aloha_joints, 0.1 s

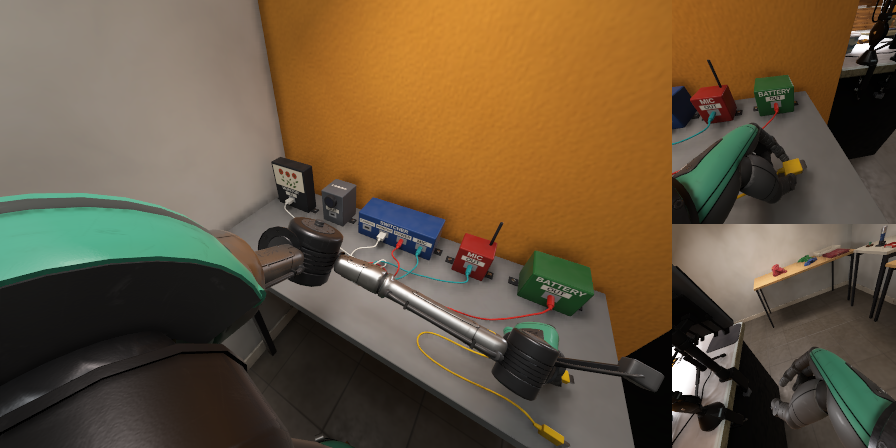R joints 37 22 -10 95 -20 -97 123, 611 -402 239, 77 -13 -63, -28 -95 -15, 10, tips 15 29 124, 15 65 125, 7 44 74, -10 40 66, -21 39 60. L joints 60 21 -89 102 11 -68 122, 470 -96 53, 17 -50 -85, -95 -31 0, 8, tips 15 -31 124, 16 -63 125, 7 -45 65, -10 -42 57, -22 -41 52. Torso joints 326. Base. Head 43 38. Camera 85 59 553, 55 54 -64, 69 -73 -3
[1.040, 0.375, -1.558, 1.777, 0.199, -1.192, 2.127, 0.08, 0.015, -0.031, 0.124, 0.016, -0.063, 0.125, 0.007, -0.045, 0.065, -0.010, -0.042, 0.057, -0.022, -0.041, 0.052, 0.653, 0.389, -0.179, 1.662, -0.357, -1.688, 2.140, 0.10, 0.015, 0.029, 0.124, 0.015, 0.065, 0.125, 0.007, 0.044, 0.074, -0.010, 0.040, 0.066, -0.021, 0.039, 0.060, 0.326, 0.000, 0.000, 0.000, 0.756, 0.655]

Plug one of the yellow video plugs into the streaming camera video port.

[1.044, 0.421, -1.525, 1.844, 0.194, -1.331, 2.227, 0.00, 0.016, -0.044, 0.120, 0.018, -0.050, 0.121, 0.007, -0.045, 0.064, -0.010, -0.043, 0.057, -0.022, -0.042, 0.051, 0.653, 0.389, -0.179, 1.662, -0.357, -1.688, 2.139, 0.11, 0.016, 0.029, 0.124, 0.015, 0.064, 0.125, 0.007, 0.044, 0.074, -0.010, 0.040, 0.066, -0.021, 0.039, 0.060, 0.326, 0.000, 0.000, 0.000, 0.755, 0.655]
